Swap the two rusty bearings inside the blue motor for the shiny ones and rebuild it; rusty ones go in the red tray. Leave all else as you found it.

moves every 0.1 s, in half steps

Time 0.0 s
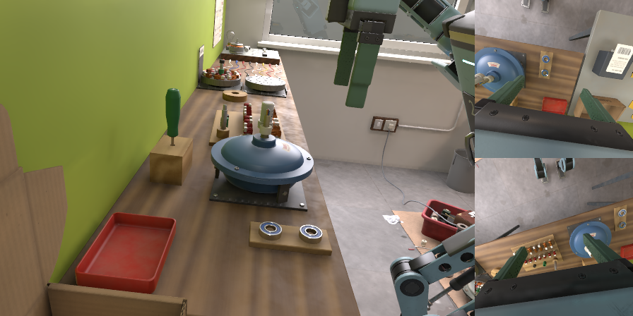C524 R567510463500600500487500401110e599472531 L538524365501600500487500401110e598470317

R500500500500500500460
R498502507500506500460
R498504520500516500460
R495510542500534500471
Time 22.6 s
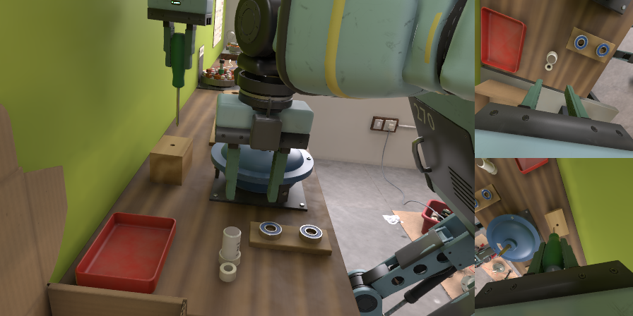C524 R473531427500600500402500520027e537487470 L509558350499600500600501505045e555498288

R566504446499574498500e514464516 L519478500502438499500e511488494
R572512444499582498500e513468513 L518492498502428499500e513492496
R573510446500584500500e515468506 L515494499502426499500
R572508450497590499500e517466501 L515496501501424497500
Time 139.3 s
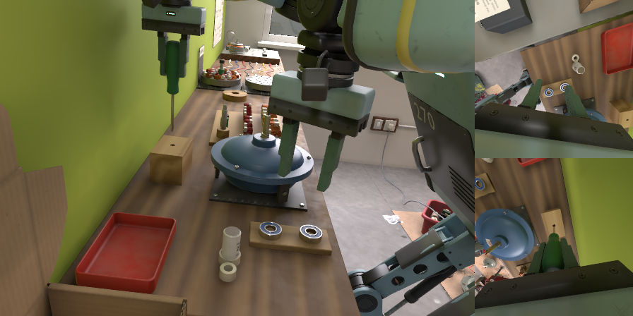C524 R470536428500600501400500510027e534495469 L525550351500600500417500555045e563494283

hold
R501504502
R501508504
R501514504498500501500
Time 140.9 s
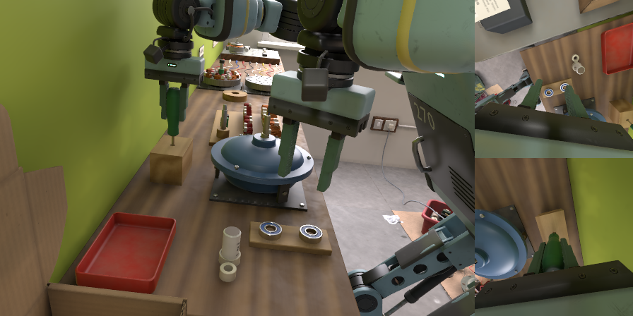C524 R470559430499600499400499509027e532506477 L525550350500600500417500555045e563494283

hold
hold
R500500500500500500523
hold
hold
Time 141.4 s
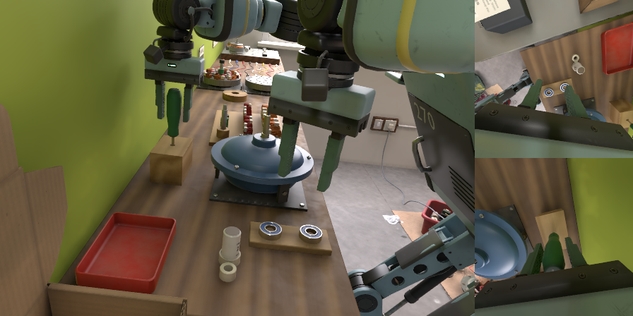C524 R470559430499600499400499509050e532506477 L525550350500600500417500555045e563494283

hold
hold
hold
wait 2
L498502507500500500477
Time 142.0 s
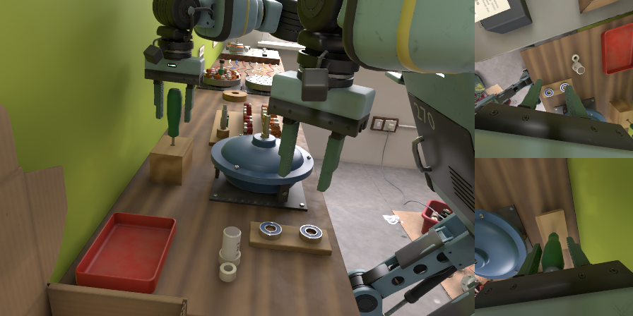C524 R470559430499600499400499509050e532506477 L525550351500600500417500555045e563494283

L493506517
R500494500 L485510537
R501484502 L477516558
R501464502 L471522577
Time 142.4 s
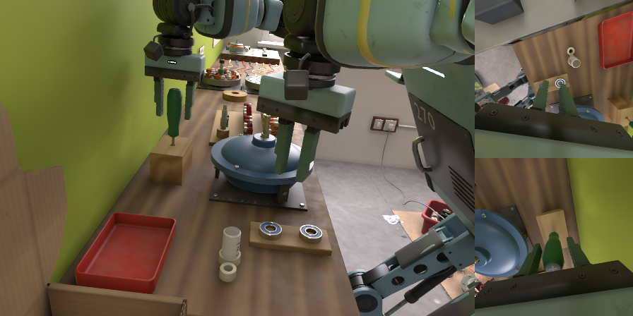C524 R471558430499600499400499509050e532505477 L522553358500600500417500555022e556492289

R500442500 L466526587e430486574
R503428501 L464528592e433486582
R510424509 L464528594e436494585
R521434525 L465526596502500499500e441502587
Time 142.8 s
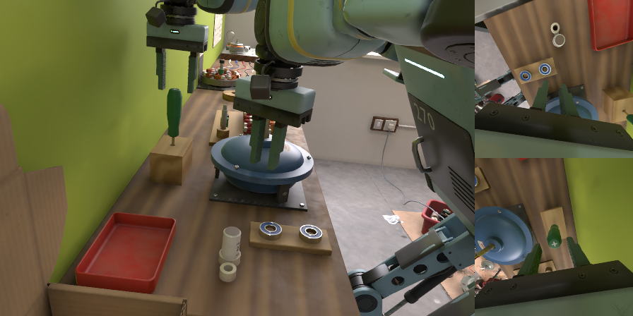C524 R471543430499600499400499509050e533498477 L515559377500600499417500555022e542490306

R536452545e513462570 L463526597
R553472562499500498500 L466528592
R565482575 L467528585
R572492581 L474528568
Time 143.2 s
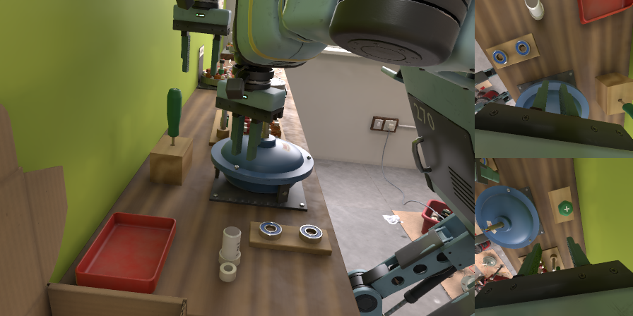C524 R484536445499600499400499509050e537492496 L507565399500600500417501555022e532493326

R574494583 L482524546
R574494583 L489518525
R574494583 L494512508
R574494583 L498506501
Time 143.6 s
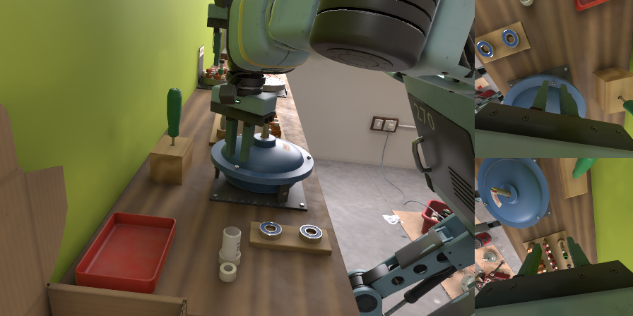C524 R498535460499600499400499509050e547492519 L505569404500600500417500555022e529496332

R575494584e565502588
R575494584e570504582 L502502499
R575494584e575510578
R573494585e577516571 L500500500
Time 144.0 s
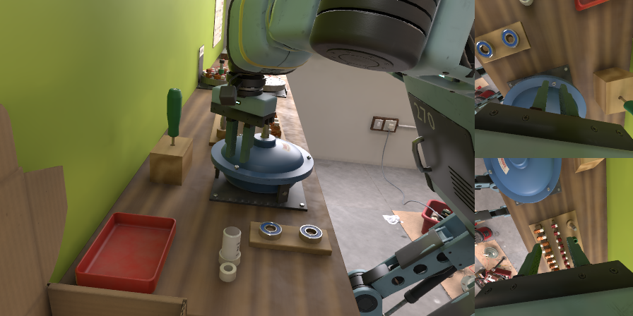C524 R516533480499600499400499509050e563493537 L505569404500600500417500555022e529496332

R573494585e581520565
R569494580e581522557
R565496573e577522548
R551496559
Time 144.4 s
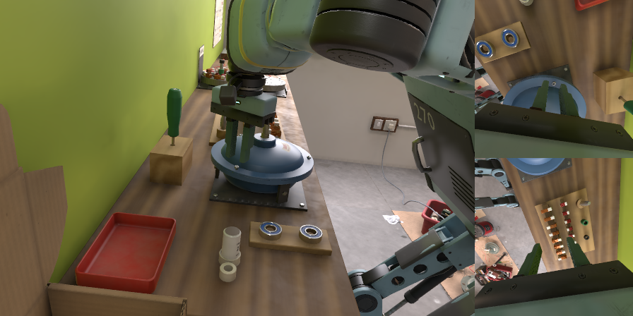C524 R529532495499600499400499509050e580498550 L505569404500600500417500555022e529496332

R535498541
R518498521
R507498508
hold
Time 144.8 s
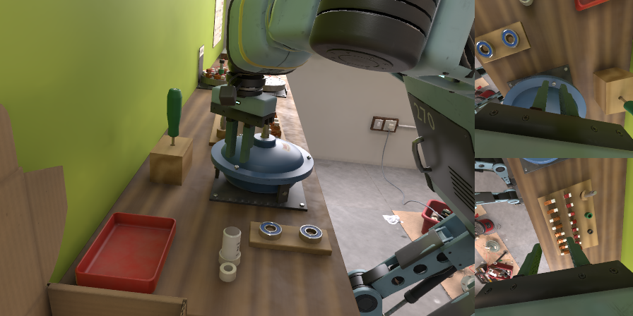C524 R534532501499600499400499509050e587500553 L505569404500600500417500555022e529496332

hold
L500506500
L498514501
L498520501
L498522501
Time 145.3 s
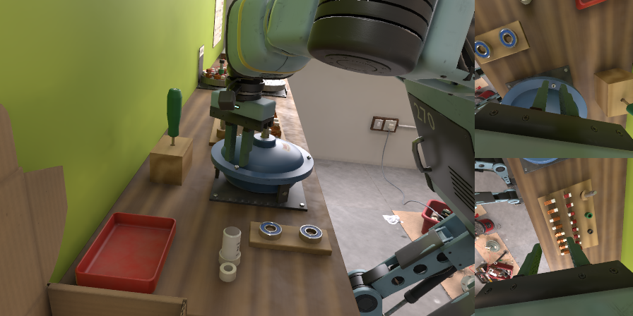C524 R534532501499600499400499509050e587500553 L505572404500600500417500555022e528497333

L498520501
L500516500
L500512500
L500508500
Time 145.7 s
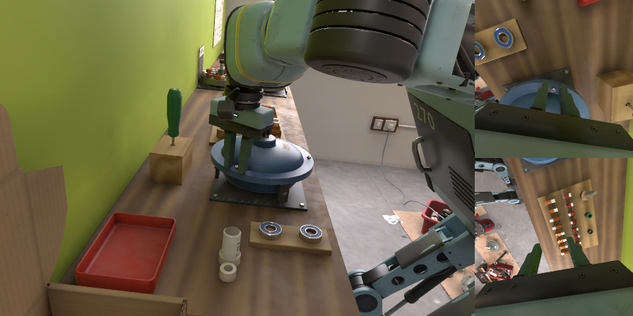C524 R534532501499600499400499509050e587500553 L505575404500600500417500555022e528499333

hold
L500502500500498500478
hold
hold
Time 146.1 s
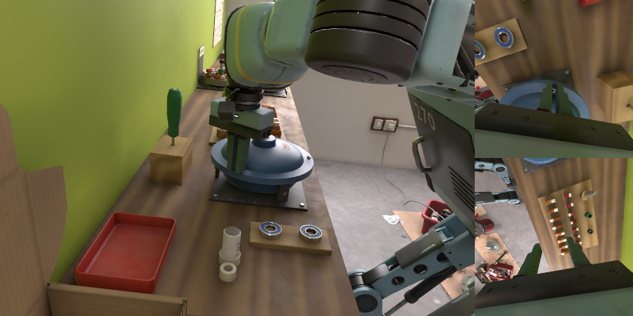C524 R534532501499600499400499509050e587500553 L505575404500600500416500555008e528499333

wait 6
L499500498
L497498499
hold
L498494501
L498490501
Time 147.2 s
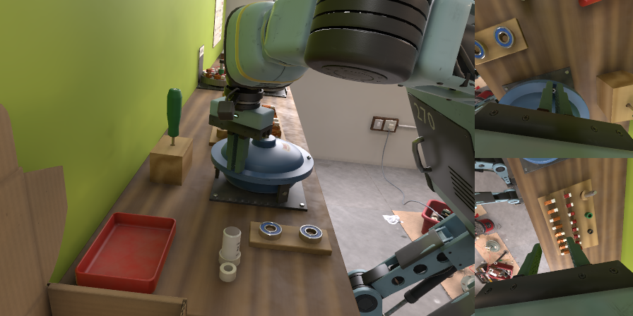C524 R534532501499600499400499509050e587500553 L505575404500600500416500555008e528499333

L499478498500504500500
L501468497500508500500
L500462494500524500500
L499464490500546500500
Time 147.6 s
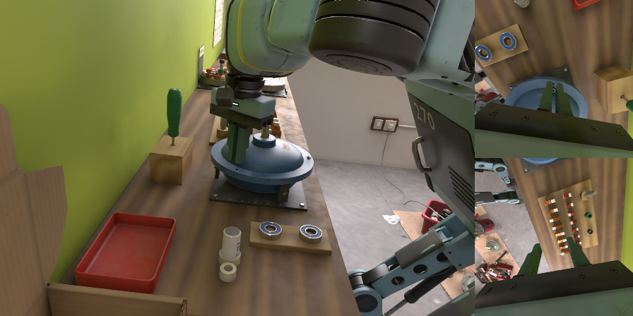C524 R534532501499600499400499509050e587500553 L505569403500600500421500562008e529496332

L499476484498570501500e507490483
L500488481498586501500
L501496477498598501500
L501500477500602500500
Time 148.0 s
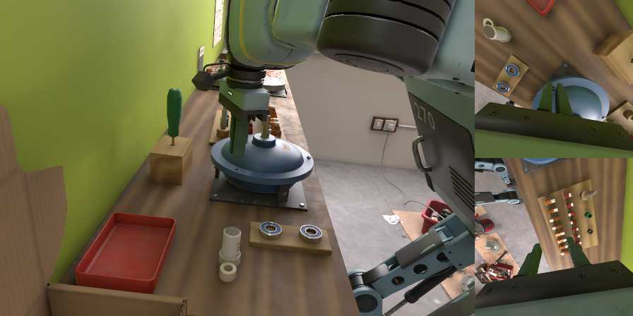C524 R534532501499600499400499509050e587500553 L505565399500600499470501595008e530496328

L501500477501604502500
L498500475499602503500e507506477
L501500477498604501500e506508479
L499502477498602501500e506510479
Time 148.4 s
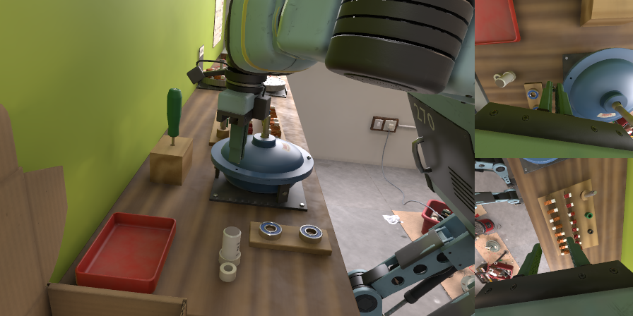C524 R534532501499600499400500509050e587500553 L505565395500600500536500593008e531499322

L499508477500592500500e506512479
L499520477500578500500
L499536477500556500500
L499552479500532500500
